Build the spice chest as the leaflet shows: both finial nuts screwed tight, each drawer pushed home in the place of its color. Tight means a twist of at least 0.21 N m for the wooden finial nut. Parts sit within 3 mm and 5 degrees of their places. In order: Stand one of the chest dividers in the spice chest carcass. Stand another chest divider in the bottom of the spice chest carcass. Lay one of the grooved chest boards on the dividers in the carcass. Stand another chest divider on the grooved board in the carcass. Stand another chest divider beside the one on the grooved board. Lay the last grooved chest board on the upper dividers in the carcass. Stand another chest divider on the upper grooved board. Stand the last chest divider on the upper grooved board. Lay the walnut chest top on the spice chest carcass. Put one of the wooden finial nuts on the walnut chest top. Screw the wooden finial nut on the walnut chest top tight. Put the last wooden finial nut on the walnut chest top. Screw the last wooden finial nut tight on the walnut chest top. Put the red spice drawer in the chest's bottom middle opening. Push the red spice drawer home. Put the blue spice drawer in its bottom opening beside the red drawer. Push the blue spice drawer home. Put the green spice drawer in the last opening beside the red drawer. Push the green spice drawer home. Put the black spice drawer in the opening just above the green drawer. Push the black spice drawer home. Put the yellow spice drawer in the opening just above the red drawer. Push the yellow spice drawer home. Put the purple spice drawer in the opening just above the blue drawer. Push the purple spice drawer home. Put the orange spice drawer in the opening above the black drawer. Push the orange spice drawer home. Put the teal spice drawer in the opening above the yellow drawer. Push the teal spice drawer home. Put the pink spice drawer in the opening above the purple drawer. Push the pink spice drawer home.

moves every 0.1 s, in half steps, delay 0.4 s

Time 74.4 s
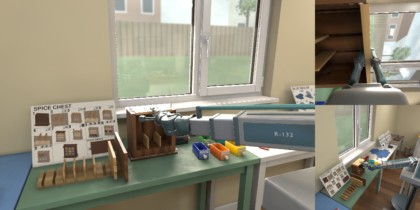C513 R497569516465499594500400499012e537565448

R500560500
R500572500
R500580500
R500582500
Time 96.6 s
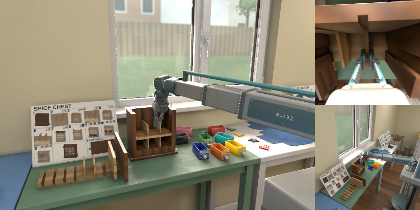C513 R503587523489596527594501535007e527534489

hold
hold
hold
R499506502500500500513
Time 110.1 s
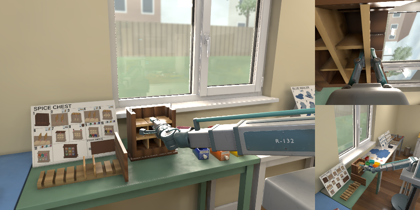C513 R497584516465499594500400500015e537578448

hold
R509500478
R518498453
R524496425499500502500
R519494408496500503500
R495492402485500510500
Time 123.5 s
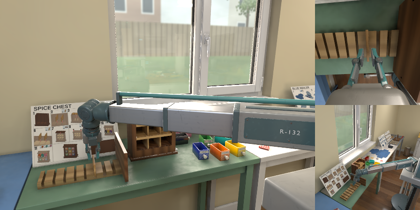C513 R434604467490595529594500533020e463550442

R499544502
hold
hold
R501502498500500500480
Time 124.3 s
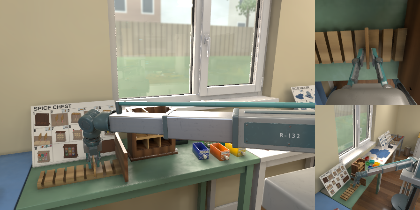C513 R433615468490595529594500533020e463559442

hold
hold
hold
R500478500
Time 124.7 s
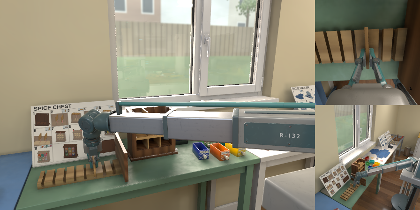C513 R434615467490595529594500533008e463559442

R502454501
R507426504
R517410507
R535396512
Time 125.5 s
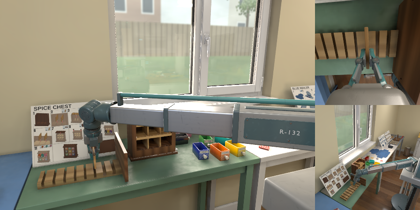C513 R435603468490595529594500533007e464551442

R609416521
R615424522
R620430521
R624438523
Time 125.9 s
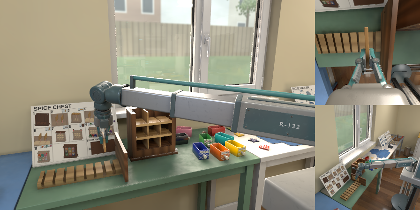C513 R447586471490595528594500533007e474535445

R626446526
R628456532499500497500
R629462539
R625472550498498499500
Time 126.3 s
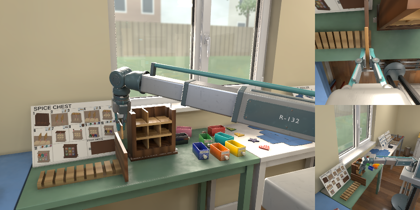C513 R466573475489596528594500534007e491524447

R620480564
R607488584
R592498601
R564504618
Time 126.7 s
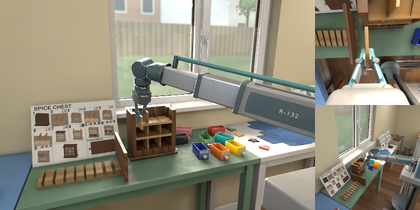C513 R487566480490596527594500534007e511517451

R542510626
R514514623
R496518609
R487518588
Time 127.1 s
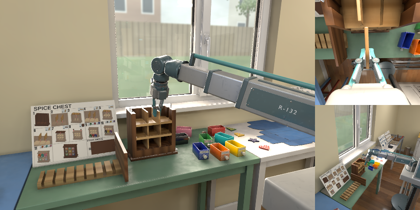C513 R504564493489596526594501535007e527515461

R483518566
R489514542
R492510523
hold
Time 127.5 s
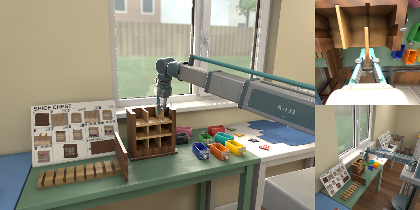C513 R506566513490596526594500535007e530516478

hold
hold
hold
hold
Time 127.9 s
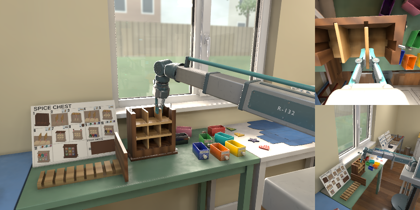C513 R504569520490596527594500535007e527518487

R498500504
R496502507
R495502509
R496502507
R495502504
hold
R498502504
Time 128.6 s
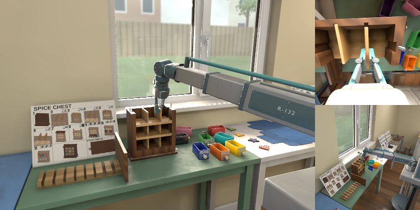C513 R504569520490596527594500535007e527519487

R503500504
R499502506
R499504506502500501500
R497508505
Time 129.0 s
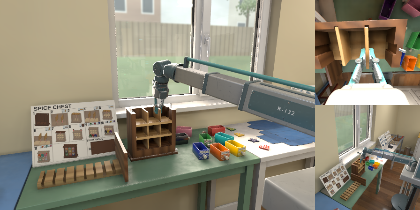C513 R503569521490596527594500535007e526519488

R498510504
R500512500502500501500
R500514500
R500512500502500501500
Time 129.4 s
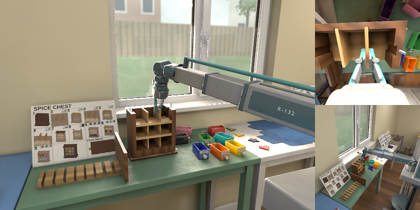C513 R503570522489596527594500535007e526519489

hold
hold
hold
R500506500500500500513
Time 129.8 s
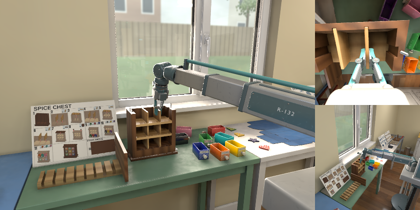C513 R503571522489595528594500535007e527521488

hold
hold
hold
hold
hold
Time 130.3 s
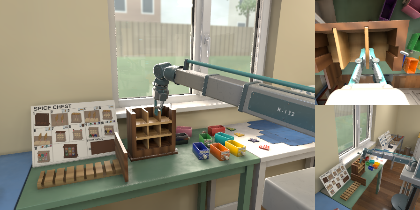C513 R503571522489595529594501535007e527521488

hold
hold
R505480487
R509460471500498500500
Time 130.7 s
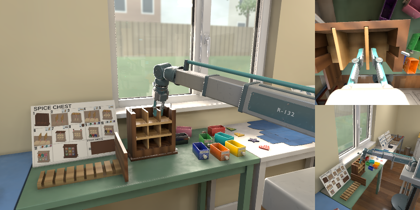C513 R503572522489595529594501535020e527522488

R509440448500490496500
R503434434500476491500
R493442428499454484500
R480454431500434479500
R471468435500418475500
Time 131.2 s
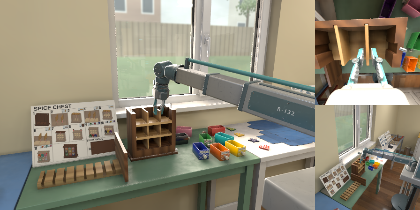C513 R504569520489595529594500535020e527520486

R464478440501412473503
R459486444501410473500
R455492449500408475504
R451500451499408477500
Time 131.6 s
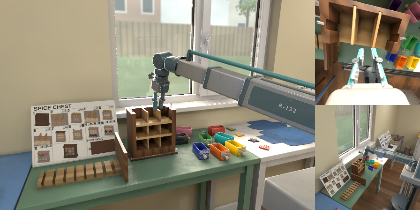C513 R503559509490596526581493558020e527511478

R447504454498408478500
R447510458498408478500
R446514460497406480503
R445520464497406480500
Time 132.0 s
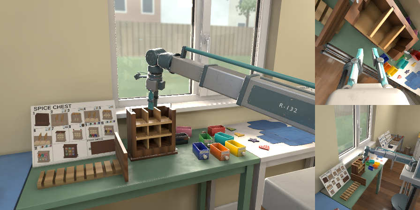C513 R496557499492597522540483590024e520508472

R444524466496406482500
R444528468495406484500
R445532471497408485500
R448536475496406486500
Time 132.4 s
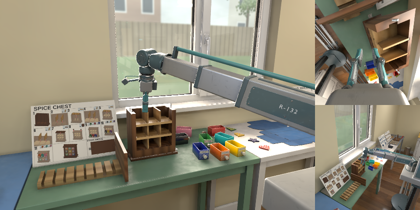C513 R488559493494598517488483598027e512508469

R447540476496406486500
R449542480495406488500
R449544480494406490500
R453548482493406492500
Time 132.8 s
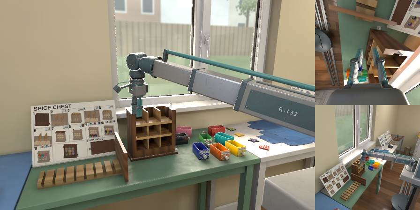C513 R479563487496599512439488578027e503511467

R455550483493406492500
R457558486493406492500
R459564487492408494500
R464568490493426496500
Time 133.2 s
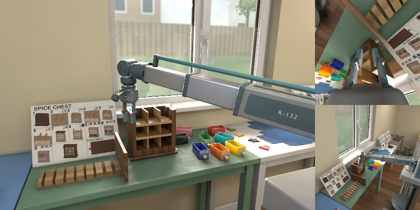C513 R470570484497600507407495537027e494517467

R472566492495446497500
R484550496498468499500
R490532497
R496514498500492500500
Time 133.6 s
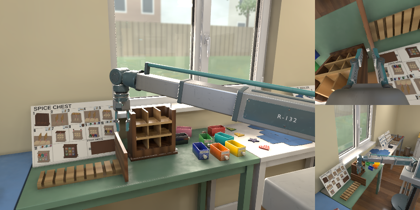C513 R463580482500600502401500486027e486524467

hold
hold
hold
hold
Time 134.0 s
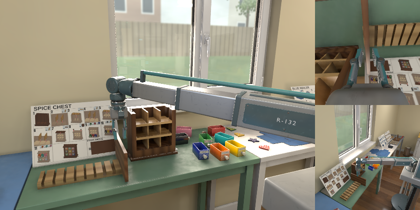C513 R460588481500600500406500467027e482532468

R502516501
R502532501
R501548503
R499556502
R499556502
